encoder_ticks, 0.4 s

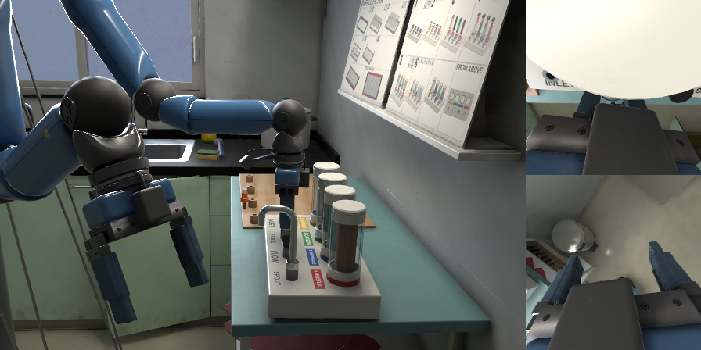R joints 42 -5 126 -1 -94 1, 376 -486 201, 34 -32 -88, -68 -73 0, 94. L joints -24 31 63 0 -93 15, 574 -8 97, 2 -1 -100, -16 -99 1, 32. Torso joints 824. Base. Camera 455 -972 486, 6 96 -28, 100 -6 2
2526,1993,3487,2042,984,2055,94,1772,2401,2763,2050,995,2222,32,824,0,0,2048

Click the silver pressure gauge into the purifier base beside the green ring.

2527,1992,3487,2042,985,2055,94,1773,2405,2762,2051,987,2221,24,824,0,0,2048
